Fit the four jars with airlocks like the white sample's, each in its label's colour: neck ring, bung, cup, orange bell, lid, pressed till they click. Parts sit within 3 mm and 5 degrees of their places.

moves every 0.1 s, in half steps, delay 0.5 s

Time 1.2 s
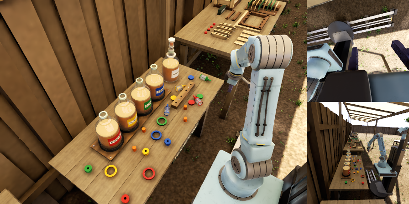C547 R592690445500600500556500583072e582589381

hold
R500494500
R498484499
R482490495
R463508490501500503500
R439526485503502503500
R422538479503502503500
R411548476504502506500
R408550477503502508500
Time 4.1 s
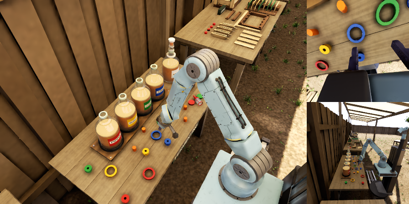C547 R499741421476595520564500577072e538613399

hold
hold
R500502500
R500514500
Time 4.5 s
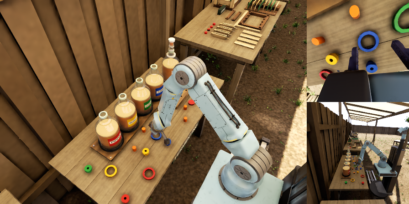C547 R491748418474594522565500576072e529622401

R498528499e498526523
R496538499
R497544497
R499538497
R500530500500498500486
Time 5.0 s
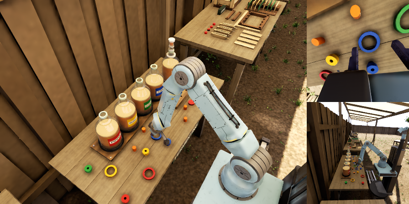C547 R490748418474594522565500576072e528623401

R501516503
hold
hold
R502500501
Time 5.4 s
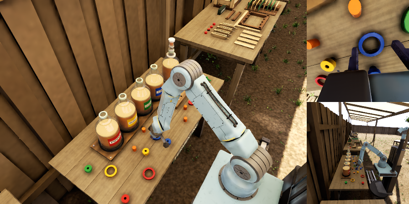C547 R490756418474594522565500576072e527630406

hold
R500500500500500500490
hold
hold
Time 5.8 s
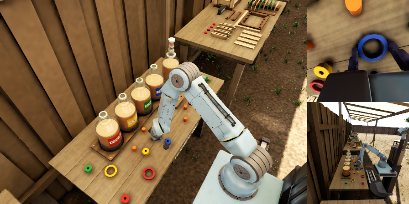C547 R490760418474594522564500577063e526633408

hold
hold
R500496500
R500484500e501484503
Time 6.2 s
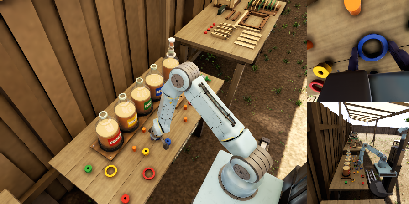C547 R490760418474594522564500577063e526633409

R500468500e501468503
R500456500e500456500
R500448500e500448494
R500450500e500450496
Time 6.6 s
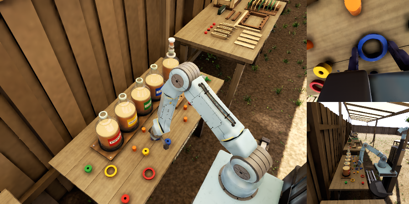C547 R490760418474594522564500577062e526633409

R500454500e501454498
R500458500e500458500
R500460500e499460502
R500462500e499462504
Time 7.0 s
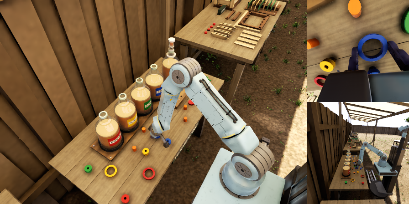C547 R490754418474594522564500577062e527627409

R500470500e499470508
R500486500
hold
R500500500
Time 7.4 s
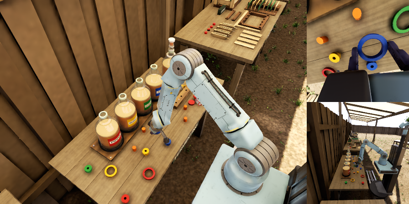C547 R490743418474594522564500577062e527617408

hold
hold
R500488500
R500474504
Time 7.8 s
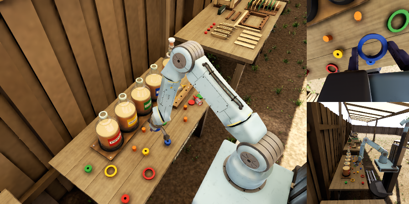C547 R490737418474594522564500577062e527611409

R501464520500502500500
R498458538
R497446559500504500500
R497436574500504500500
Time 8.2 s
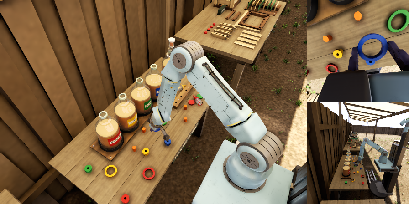C547 R490737418474594522564500577062e527611409

R498434583500506500500
R498436587500506500500
R497438587502506501500
R498440589502508501500
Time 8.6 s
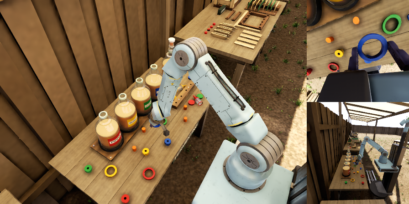C547 R490730422474594522565500576062e528604405

R498444589500508500500
R498448589500508500500
R498448594501508498500
R498452594500506500500
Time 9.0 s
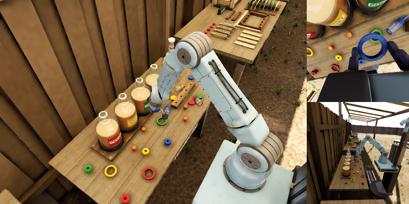C547 R489717440475594523568500574062e530597399

R496454595500506500500
R499458596500506500500
R496458599502506501500
R499464598502506501500
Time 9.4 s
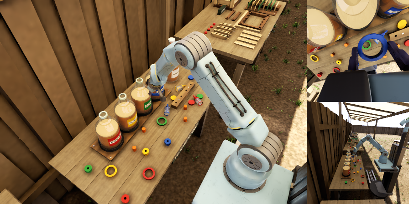C547 R489704459476594524572500570062e528597397

R497472591500506500500
R497480580
R496492554502502501500
R499502530
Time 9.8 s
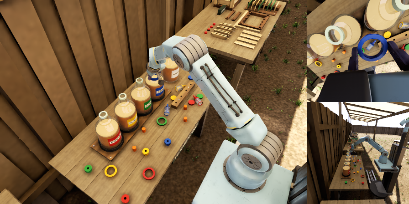C547 R488694479478594525575500566062e527603403

R499504513
hold
hold
hold
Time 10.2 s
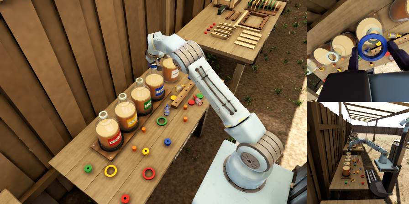C547 R487687499479594526577500563062e528615414

hold
R498516499
R498530499
R498532499
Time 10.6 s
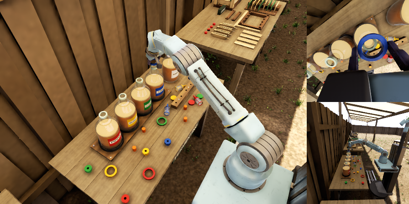C547 R487688503479594527578499563062e529619416

R501522498
R501518498
R500518500
R500528500
R502538501
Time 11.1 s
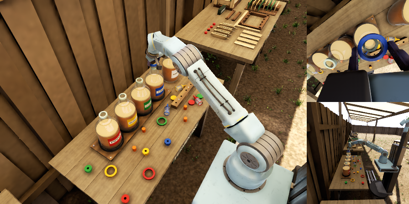C547 R487691503479594527578499563062e529621417

R500542500
R500540500
R500530500
R500518500
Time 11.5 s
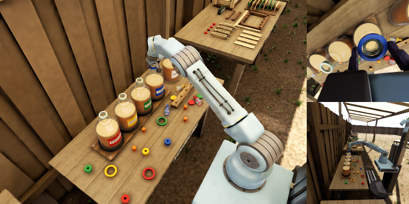C547 R487696503479594527578499563062e528622417

R500508500
R500502500
hold
hold
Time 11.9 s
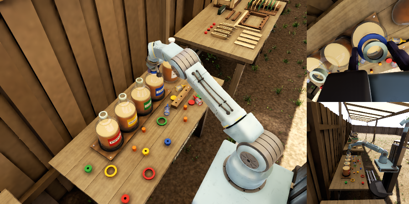C547 R487704503479594527578499563062e528626419

R500500500499500502510
hold
hold
hold
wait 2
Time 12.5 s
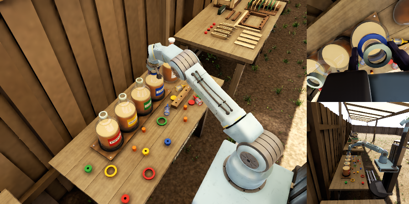C547 R487706503479594527578499563062e527628419

hold
R497498497e489502496
R495492496e490498494
R497480497
R505478491
R516490474
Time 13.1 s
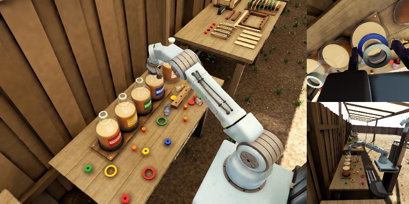C547 R487706503478594527578500563072e528627420

R525504452
R535512432501498498500
R540522419
R538532414498498499500
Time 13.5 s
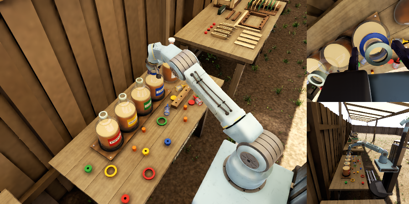C547 R487704502478594527578500563072e527626418

R534540412498496499500
R531546413
R526552416500498500500
R518558419500498500500
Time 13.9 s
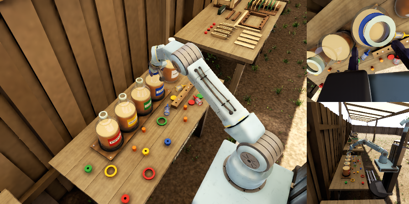C547 R492704493478594527577500563072e528615413

R511564423498496499500
R503570426
R497576430500498500500
R489578440500496500500
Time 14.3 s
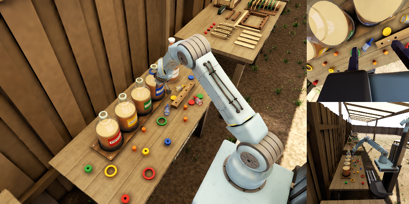C547 R499713474478594526576500565072e533605409

R483576449
R481570460
R484556475
R489538489
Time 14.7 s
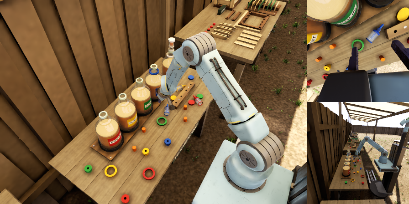C547 R502726457477594525575500566072e537606414

R495522496
hold
hold
hold
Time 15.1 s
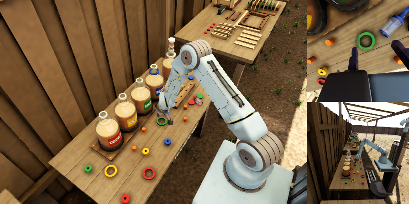C547 R499743446477594525574500568072e536618421

hold
R499514502e508514512
R499528502e508530518
R501540503e504538519
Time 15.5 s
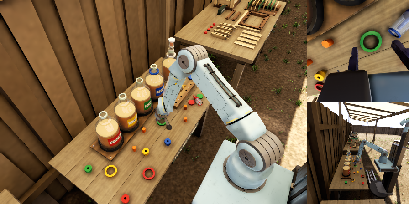C547 R498748444477594525574500568072e535623422

R499544502e502544518
R500540500e498538512
R500530500500500500486
R502514501
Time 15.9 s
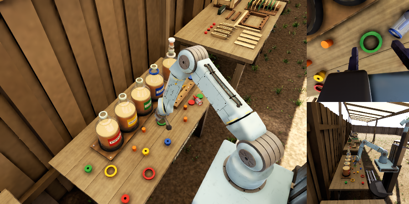C547 R498750444477594525574500568072e535624423

R504506501
hold
hold
hold
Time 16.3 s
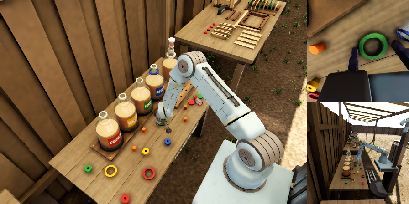C547 R498759445477594525574500568072e535632427

R500498500500500500490
R500484500
R499462502
R499436504
R496416505
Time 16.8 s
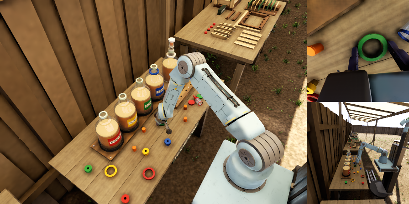C547 R498760445477594525574500568062e536634427

R493402508
R489398511500502500500
R485400516
R480402518500502500500
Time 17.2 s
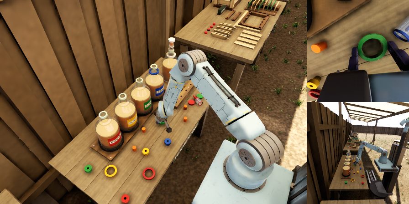C547 R498754445477594525574500568062e536630426

R477402521
R474404524500502500500
R468406526
R462408532500502500500
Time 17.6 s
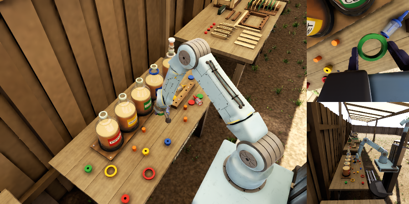C547 R496733447477594525574500567062e534612416

R458416537e468492449
R452422541500502500500e469504464
R442432546
R437442553500502500500
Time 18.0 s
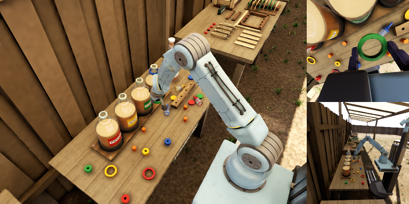C547 R491712452477594525575500566062e528599400

R437462553
R444482545
R462498532
R478510517
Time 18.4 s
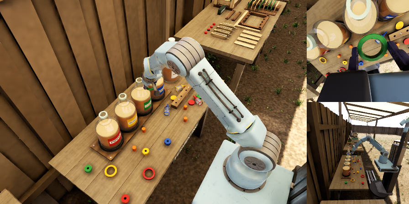C547 R481694460478594526576500565062e521596388

R493508506
R497502501
hold
hold
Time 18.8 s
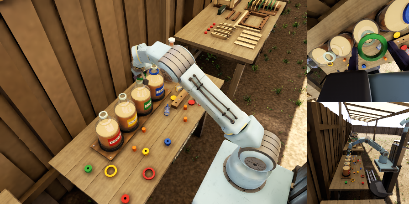C547 R468687470478594526576500565062e515604391

R500516500
R500532500
R499532502
R501522503
R502514501
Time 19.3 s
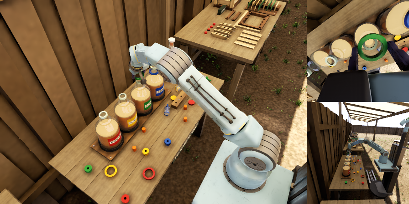C547 R466688471478594526576500565062e514608392

R500518500
R498528499
R500538500
R500542500
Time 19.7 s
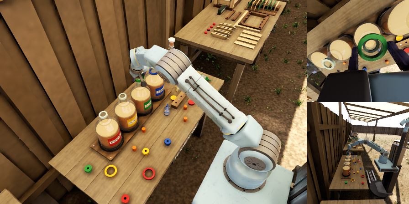C547 R466693471478594526576500565062e513610394

R500540500
R502530501
R500518500
R500506500
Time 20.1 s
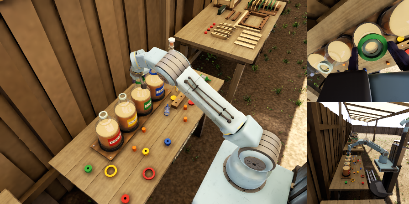C547 R466697472478594526576500565062e513612395

hold
hold
R500500500500500500510
hold
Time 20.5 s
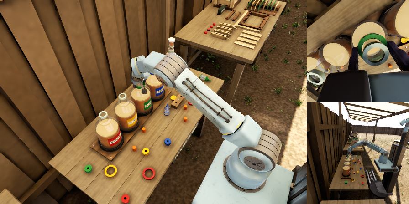C547 R466705472478594526576500565062e512616397

hold
hold
hold
hold
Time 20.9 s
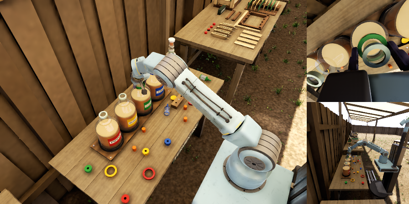C547 R466706472478594526576500565062e512616397

hold
R497498497
R495496496
R497486497
R500476494
R508476473
R516486448500496500500
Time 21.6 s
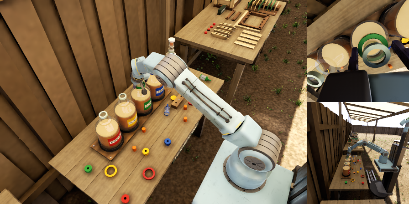C547 R466706472478594526576500565072e511616397

R519492422500492500500
R525498402500490500500e514438447
R524504393500488500500e517442451
R523510391501488498500
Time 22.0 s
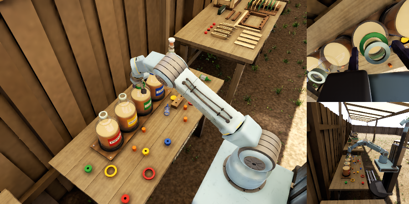C547 R466703471478594526576500565072e512614395

R523516391501486498500
R523522391500484500500
R519526394498484499500
R519530396498484499500
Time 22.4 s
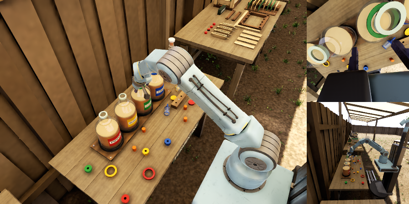C547 R470701455476594525573500568072e514603387

R516536392500484500500
R514538396500484500500
R512544395498484499500
R512548397498484499500
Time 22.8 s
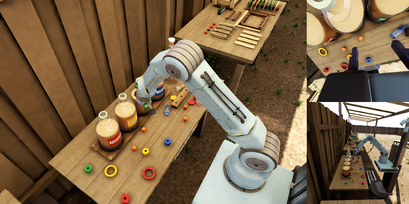C547 R475705431474594523565500576072e520592380

R510552401500484500500
R508556402500484500500
R506560406500484500500
R506562408500484500500e448562506
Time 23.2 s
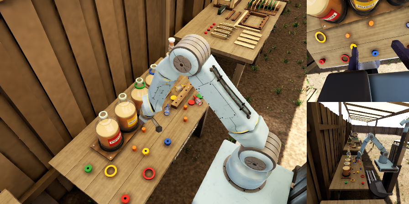C547 R479712408472594520556500583072e524590382

R502564411500486500500
R502570413498488499500
R500570423498490499500
R500562440500492500500
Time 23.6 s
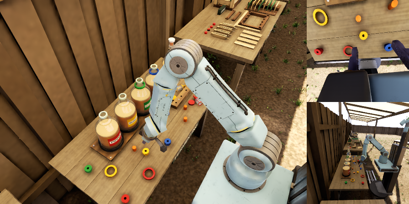C547 R481723387470594516546500589072e519596385

R500546461
R499532480
R500516496
hold
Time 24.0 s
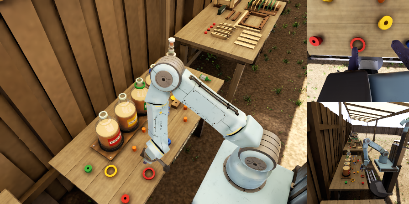C547 R482737367468594513536500593072e506611384

hold
hold
R500514500
R501528498e493534512
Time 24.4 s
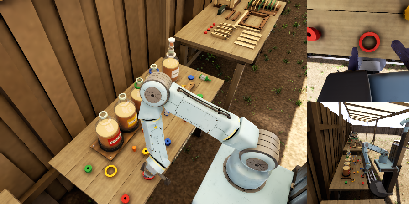C547 R482748358468594512533500594072e498623380

R501540498
R501542498
R501538498
R500530500499500502486
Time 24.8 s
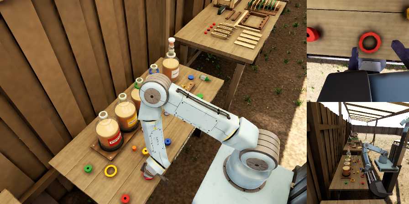C547 R482749358468594512533500594072e498624380

R501516503
R501504503500500500500
R501500503
R499500502500500500492
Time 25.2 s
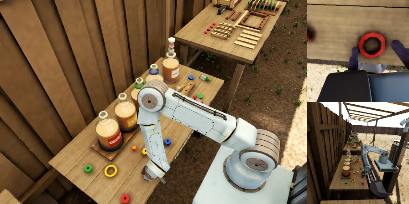C547 R482757357468594512533500594072e496632382

hold
R500498500
R500488500500500500504
R497474501
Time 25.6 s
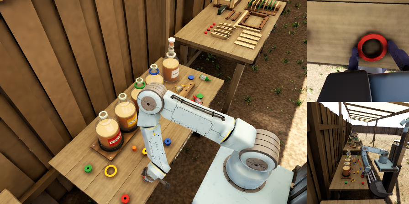C547 R482760358468594511533500594062e495637384

R488456508
R478440519
R469422531500502500500
R460414538e538404485
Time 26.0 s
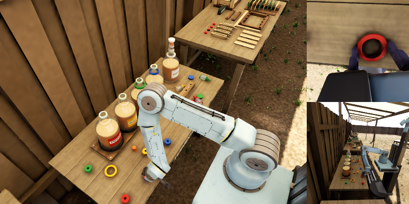C547 R482760358468594511533500594061e495637384

R454408542500504500500e542402473
R451408543e539408459
R451414543501504498500e532420444
R447416548e525430428
